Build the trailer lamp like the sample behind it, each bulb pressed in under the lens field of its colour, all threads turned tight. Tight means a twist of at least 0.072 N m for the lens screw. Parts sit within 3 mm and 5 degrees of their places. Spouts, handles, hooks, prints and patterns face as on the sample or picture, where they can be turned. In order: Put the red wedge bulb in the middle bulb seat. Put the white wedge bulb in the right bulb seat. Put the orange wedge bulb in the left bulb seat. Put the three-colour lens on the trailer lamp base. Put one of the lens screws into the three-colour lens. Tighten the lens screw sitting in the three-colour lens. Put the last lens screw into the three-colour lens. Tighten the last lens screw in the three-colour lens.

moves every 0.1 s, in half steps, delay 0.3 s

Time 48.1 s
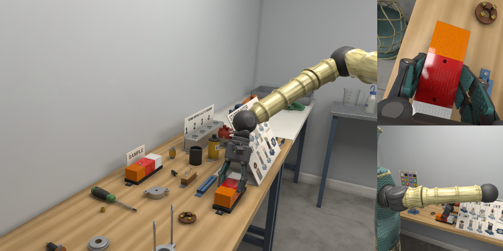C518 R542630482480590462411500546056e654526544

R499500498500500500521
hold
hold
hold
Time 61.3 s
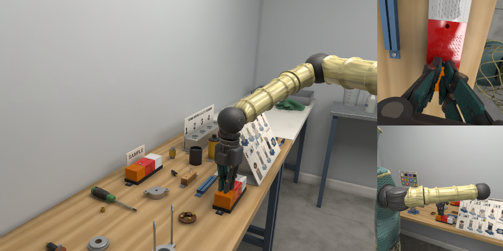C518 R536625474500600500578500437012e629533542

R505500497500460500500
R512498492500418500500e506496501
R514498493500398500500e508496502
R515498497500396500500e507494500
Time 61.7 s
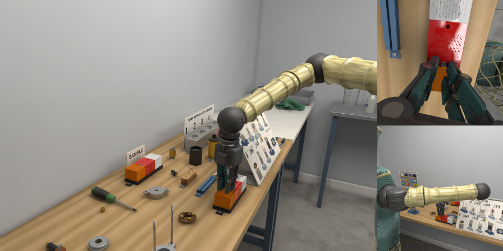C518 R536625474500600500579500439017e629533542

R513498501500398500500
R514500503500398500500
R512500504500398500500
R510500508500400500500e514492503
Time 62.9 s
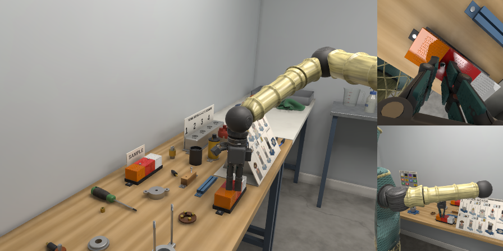C518 R543625477500600500504500600017e635527543

R491498508501400502500
R489498505501400502500e492490498
R488500503502398499500e487494499
R488500503502396499500e483496497
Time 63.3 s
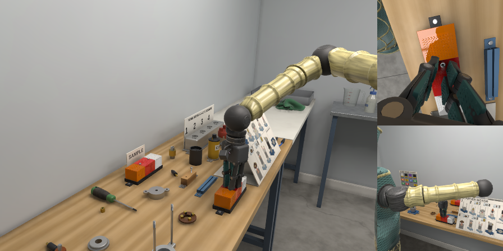C518 R542625480500600499436500577017e635525543

R487500502500398500500e486492497
R486498497500398500500e483492497
R488498493500398500500
R490500492500396500500
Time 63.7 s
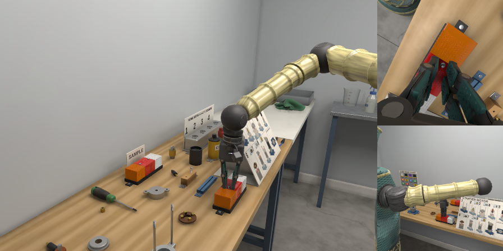C518 R539625481500600500401500511017e632523543

R489500490500394500500e481492496
R491500489500394500500e483494497
R494500487500392500500e486494497
R497500485500392500500
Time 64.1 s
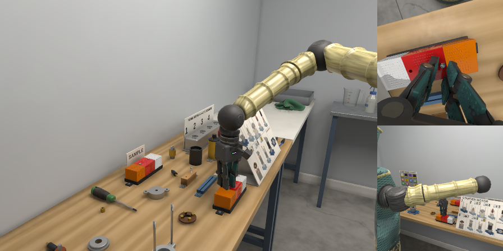C518 R537625480500600500421500438017e629521542

R500500486501392502500
R501500487500400500500e492492498
R502500492500438500500
R501500497500478500500
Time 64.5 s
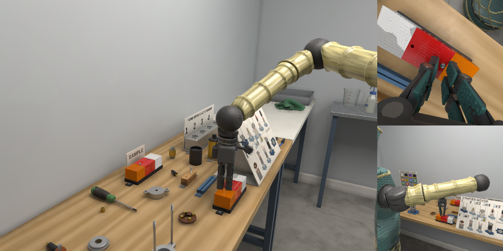C518 R535625477500600500490500400017e625519541

hold
hold
R499500498500502500491
R499500498500502500490
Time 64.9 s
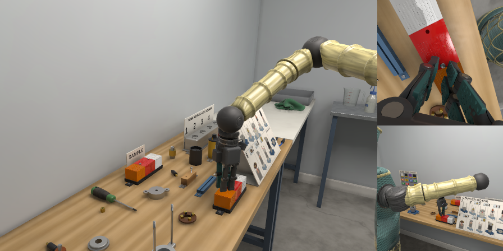C518 R536625476500600500538500407017e624518541

R499500498500500500500
hold
R500500500500508500500
R499500506500546500500
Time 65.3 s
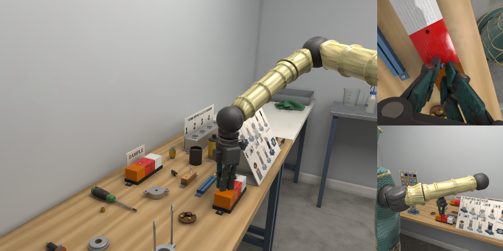C518 R536625476500600500537500407008e624518541

R499500510500584500500
R500500512500602500500e515510505
R503500512500606500500e518514505
R505500511502606499500e515514505
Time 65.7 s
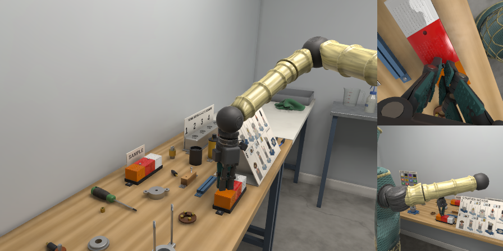C518 R535625476500600500523500403008e624518541

R508500509502606499500
R510500508500604500500
R510500505500602500500
R511500502502602499500e515508505
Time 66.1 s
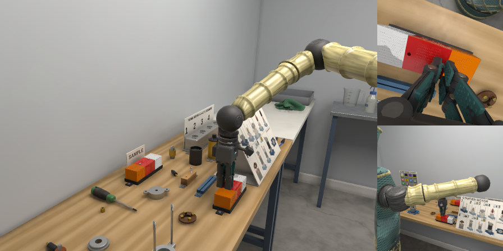C518 R536625479500600500448500414008e627520542

R512500500502602499500e518514505
R512500500500602500500
R511500495500602500500
R510500493500600500500
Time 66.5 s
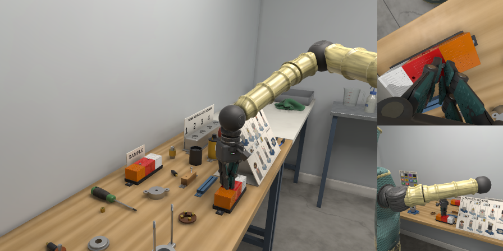C518 R538625480500600500403500476008e631522542

R509500492500600500500e508514502
R508500490500598500500
R507500488500598500500
R504500488498600501500
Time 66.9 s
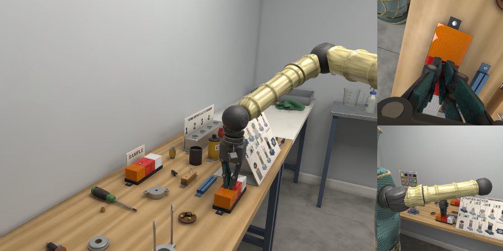C518 R541625480500600500413500549008e633524543

R501500487498600501500e503512501
R498500487500598500500e498514501
R497500488500598500500e498514501
R494500487500600500500e493510500
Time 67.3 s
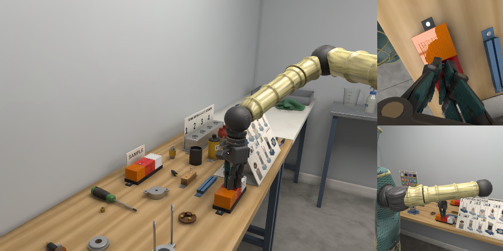C518 R542625478500600500469500595008e634526543

R492500488500600500500e493510500
R491500489499598503500e493512500
R490500492499600503500e494510499
R488500493500602500500e492510498
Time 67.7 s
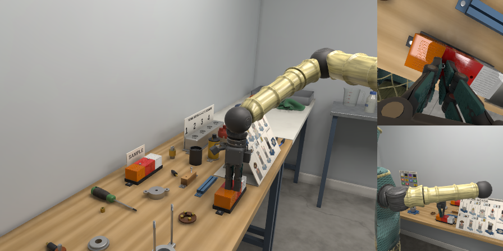C518 R542625475501600500541500591008e633528543

R488500496500602500500e492512498
R486500497500602500500e492512498
R486500500501604502500e494514499
R488500503501604502500
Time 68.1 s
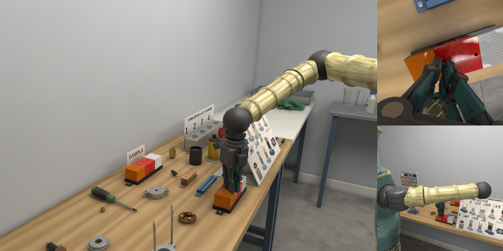C518 R540625474500600500592500538008e631531543

R489500505500600500500
R493500504500568500500
R497500502500528500500
hold
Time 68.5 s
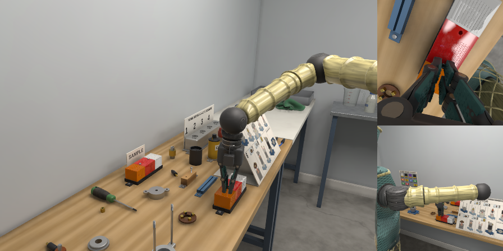C518 R538625474500600500593500463008e630533543

hold
R500500500501498502509
hold
hold
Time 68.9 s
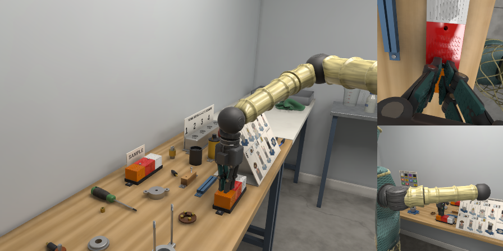C518 R537625474500600500577500436008e630534542

hold
R502502496500484500500
R507502496500444500500
R511500495500410500500e502496499
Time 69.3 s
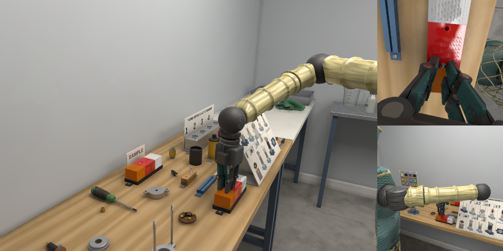C518 R536625474499600500577500436017e630534542

R512500497500398500500e508496502
R513500498500398500500e504492499
R512500500500396500500e506488501
R511498502500396500500e508488502
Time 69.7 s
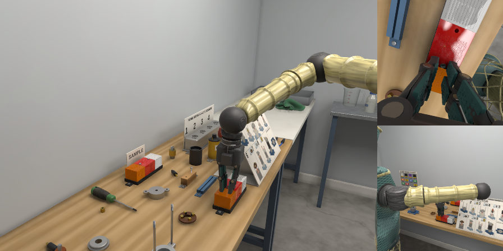C518 R538625474500600500595500469017e630532543

R510498505500398500500e508492502
R507500507500400500500e508492502
R507500507500400500500
R505498508500402500500
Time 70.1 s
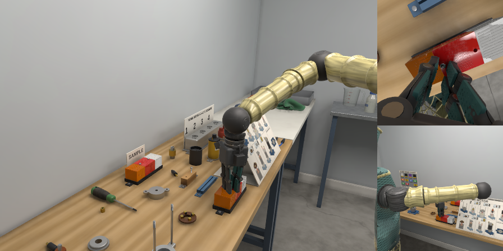C518 R540625474500600500590500544017e632530543

R504500509500402500500
R502500511500402500500e504494499
R500500512500402500500e504496499
R498498511500402500500e506494501
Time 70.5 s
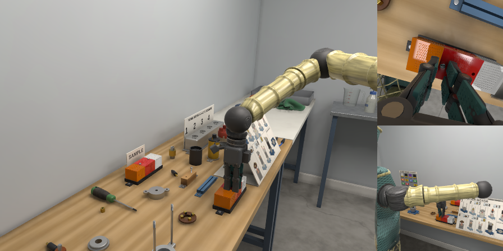C518 R542625476500600500536500593017e634528543

R494498509500402500500e497490499
R491500508500400500500e494492499
R490500507501400502500
R492500505501402502500
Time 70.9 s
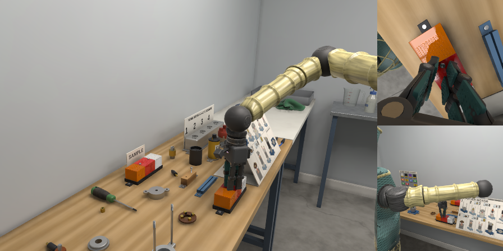C518 R542625478500600500464500593017e635526543

R491500504500402500500
R488500503502400499500e483492497
R487500502502398499500e487496499
R488500496500396500500e483494497
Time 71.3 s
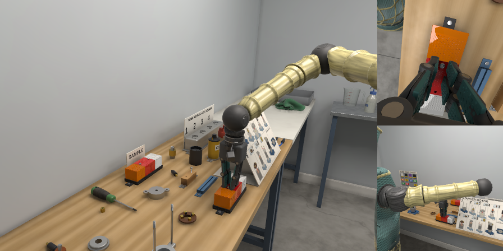C518 R540625480499600500410500544017e634524543

R488500493500396500500e481490496
R490500492500396500500e483490497
R492500491500398500500e486490497
R492500491500396500500e486494497
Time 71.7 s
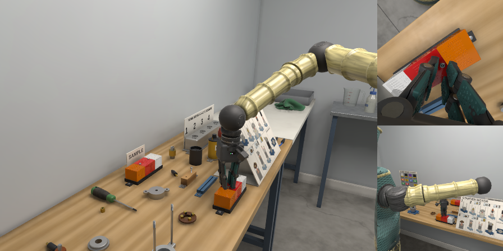C518 R538625480500600500405500470017e630522542

R492500488500394500500e483492497
R496502486500394500500e486492497
R498502487500392500500e489490498
R501502487500402500500e492492498
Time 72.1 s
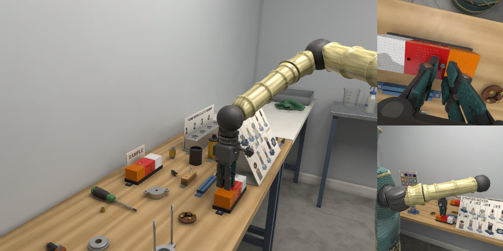C518 R536625479500600500454500411017e627520542

R502502492500442500500e494494499
hold
hold
R500502500500500500490
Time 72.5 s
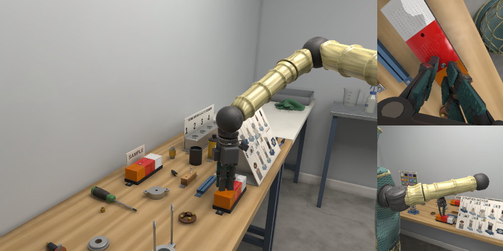C518 R535625476500600500529500404017e624518541

hold
hold
hold
hold
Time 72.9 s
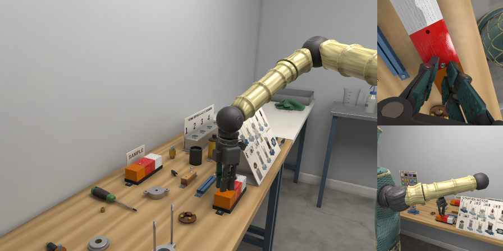C518 R535625476500600500538500407013e624518541

R499500503500528500500
R498500508500572500500e509508503
R500500512500600500500
R503500512500608500500
R505500511502606499500e515510505
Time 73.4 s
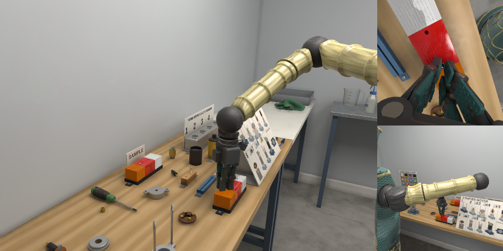C518 R535625476500600500530500405008e624518541

R507500510502604499500e518514505
R508500509500604500500e517510503
R510500505500604500500e517512503
R512500504500604500500
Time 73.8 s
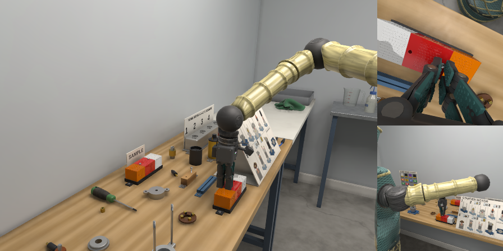C518 R536625479500600500455500411008e627520542

R513500501500602500500
R512500500500602500500
R512500497499602498500e514512503
R510500493499600498500e511518502
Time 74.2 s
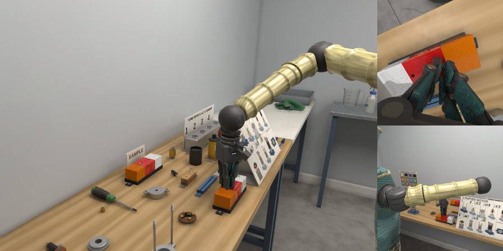C518 R538625480500600500405500469008e631522542

R509500492500600500500
R508500490500600500500
R507500488500598500500
R504500488500598500500e503514501
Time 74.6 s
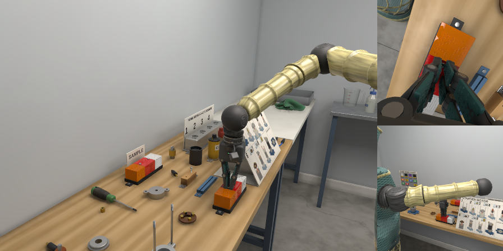C518 R540625480500600500410500543008e633524543

R501500487500598500500
R500500486498598501500
R497500488498598501500
R494500487500598500500e493512500
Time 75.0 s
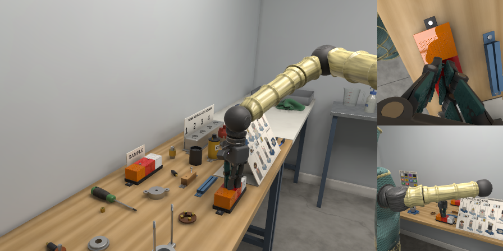C518 R542625478500600500462500593008e635526543

R492500488500598500500e496516501
R491500489500600500500e494514502
R489500490500600500500
R488500493501600502500
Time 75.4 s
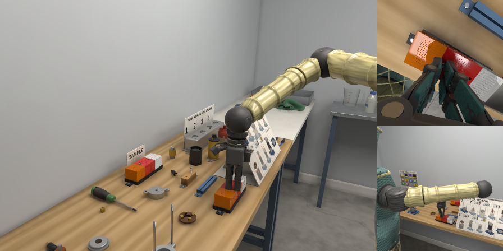C518 R542625476500600500534500594008e634528543

R487500494499602503500
R486500497498604501500e497514499
R486500500500602500500e494518499
R487500502500602500500
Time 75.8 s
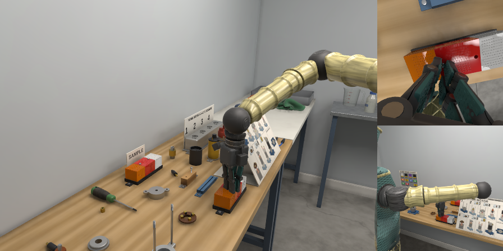C518 R541625474500600500589499545008e631530543

R486502504501602502500
R491502504501584502500
R495500503500544500500
hold
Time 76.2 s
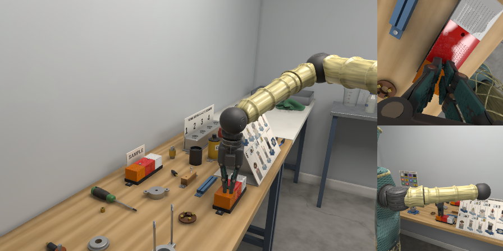C518 R538625473500600500595499470008e630533543

hold
R500500500501498502509
hold
R500500500500500500500
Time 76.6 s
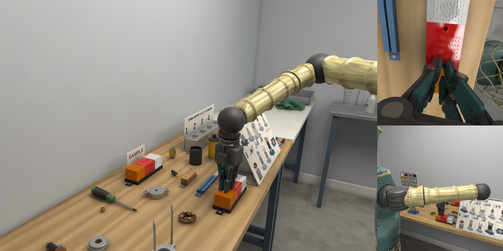C518 R537625474500600500577499436008e630533542

hold
R501502497500494500500
R504502495500460500500e503504501
R508500495500422500500
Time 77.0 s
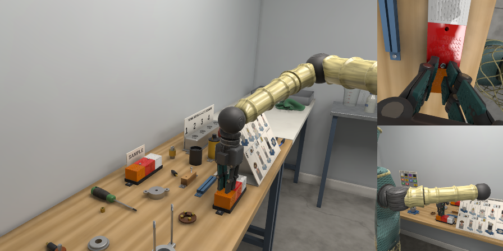C518 R537625474500600500577500436017e630533542

R511500495500402500500
R512498497500396500500e506490501
R512498500500396500500e511494502
R511498502500398500500
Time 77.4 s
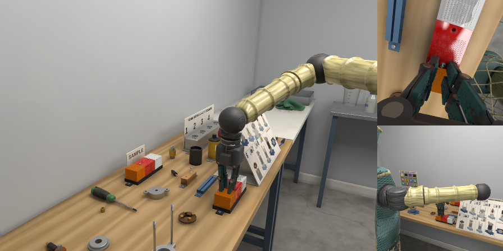C518 R537625474500600500592500461017e630533543

R512498504500398500500
R510500505500400500500
R507498507500400500500e511490502
R505500508500400500500e507496500
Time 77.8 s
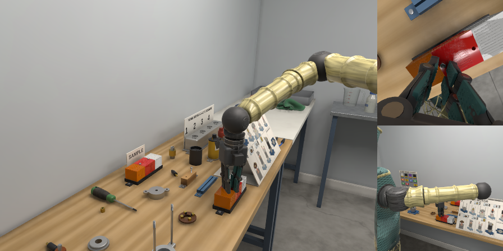C518 R540625474500600500593500537017e632531543

R505500511500402500500e510496501
R502500511500402500500
R499498510500402500500
R498498511500402500500
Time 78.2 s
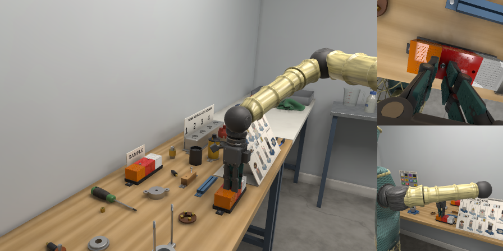C518 R542625475500600500542500591017e634528543

R497500509500400500500e500492500
R494500509500400500500e497496499
R493500507500402500500e494494499
R492500505501402502500e491492497
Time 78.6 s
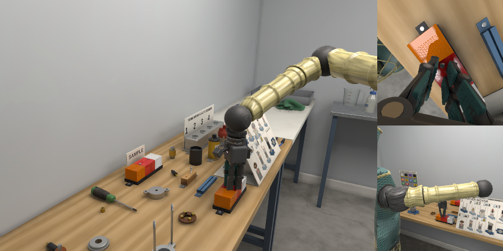C518 R542625478500600500471500596017e635526543

R489498505501402502500e492490498
R488498503500400500500e486490497
R488500500500398500500e486492497
R489500498500398500500e486492497
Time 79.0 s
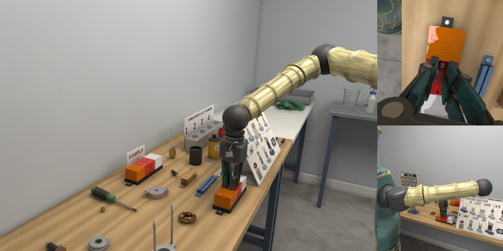C518 R541625480500600500414500550017e634524543

R488500496502398499500e484494498
R488498493501396502500
R490500492500396500500
R492500491500398500500
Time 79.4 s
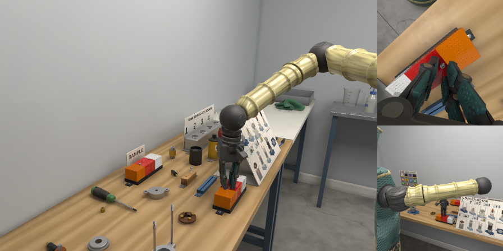C518 R538625480500600499403500477017e631522542

R494502487500396500500e483494497
R496500486500394500500e486496497
R498502487500392500500e489494498
R500502488500394500500e492492498
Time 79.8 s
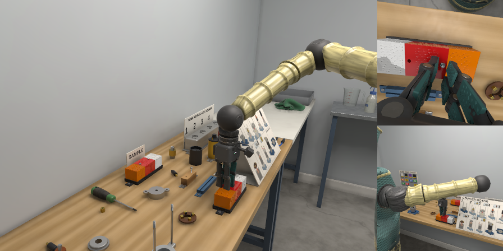C518 R536625479500600500447500415017e627520542

R501502490500424500500
R501502494500468500500
R501502497
hold
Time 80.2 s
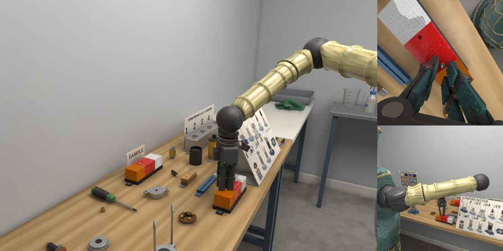C518 R535625476500600500524500403017e624519541

R499502498500500500491
hold
R499502498500502500492
hold
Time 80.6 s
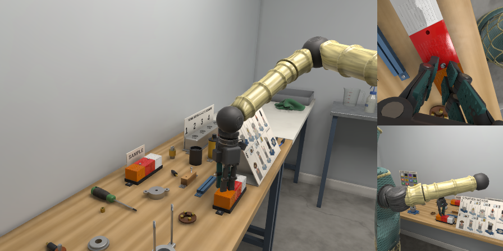C518 R536625476500600500537500407017e624518541

hold
R499502503500532500500
R498502508500576500500
R500502512500602500500e512512504
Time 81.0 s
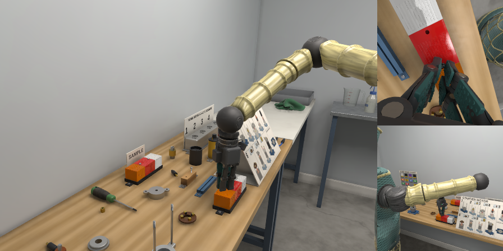C518 R536625476500600500537500407008e624518541

R502502513501610502500e518516505
R505502511501610502500e518514505
R507502510500608500500e514512503
R508502509500606500500e514510503
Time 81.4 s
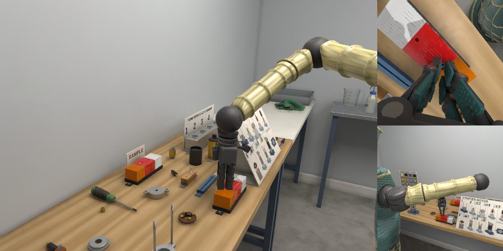C518 R535625477500600500493500400008e625519541

R510502505500604500500e517510503
R512502504500604500500e519510504
R513502501500604500500e517510503
R512502500500604500500e514510503
